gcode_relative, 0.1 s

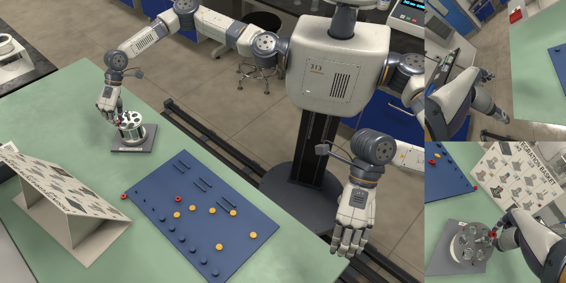R 367 -702 124, 0 0 -100, 100 -1 0, 6, tips 16 33 125, 16 62 126, 7 45 69, -10 42 62, -21 40 56. L 608 112 230, 0 0 -100, -100 0 0, 96, tips 15 12 123, 21 -106 124, 4 -106 125, -13 -107 122, -28 -104 102. Base. Camera 1084 14 1008, -61 -28 -74, -37 93 -6

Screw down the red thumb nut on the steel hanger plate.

T1 G91 G1 X0.0 Y0.0 Z0.0 A0.0 B0.0 C0.0 S11.1
T1 M100 (thumb) -0.3 -1.8 -0.4
T1 M100 (index) 0.0 1.6 0.0
